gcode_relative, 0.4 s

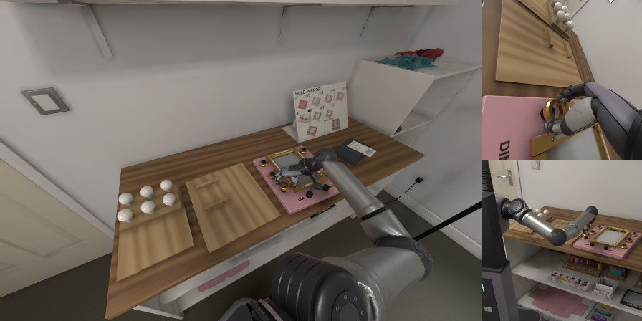R 318 -471 65, 2 -1 -100, 88 47 1, 42, tips 12 11 105, 20 65 106, 5 66 105, -8 34 54. Base. Head -40 43. Camera 113 -56 600, 56 -47 -68, -64 -76 0

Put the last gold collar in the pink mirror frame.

G91 G1 X0.7 Y0.4 Z-1.6 A0.0 B0.0 C0.0 S26.1
